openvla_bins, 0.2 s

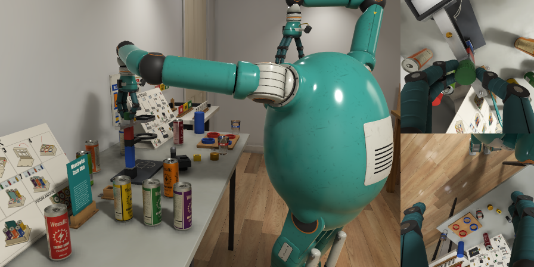R 368 -299 1384, 0 97 26, -77 17 -62, 126, tips 0 -75 146, 12 74 147, -12 74 147. L -273 -73 1298, -2 97 23, 72 17 -67, 24, tips 0 20 145, 12 -20 146, -12 -21 146. Base. Camera 523, 0 -97 -25

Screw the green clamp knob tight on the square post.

128 128 128 128 128 128 255 128 128 128 128 128 128 128 128 128 128 128 128 128 132 128 57 128 131 128 128 125 128 128 125 128 128 128 128
